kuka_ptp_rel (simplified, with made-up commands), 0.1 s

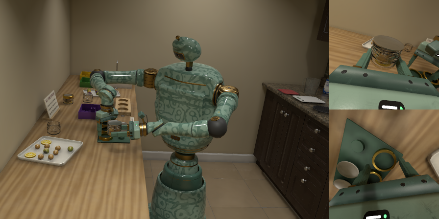R joints 94 60 -89 119 119 -107 9, 435 -268 915, -1 -1 -100, 99 -10 -1, 80. L joints 90 18 -104 104 -10 -43 -64, 544 -126 994, 62 -78 -12, -78 -62 1, 63. Torso joints 279. Base. Camera 1626 759 1596, -82 -47 -32, -52 85 10

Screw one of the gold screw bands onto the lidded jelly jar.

R: PTP_REL {A1 -0.97, A2 -0.07, A3 -0.06, A4 -0.19, A5 -1.23, A6 0.79, A7 -0.44}
L: GRIP(53.4)
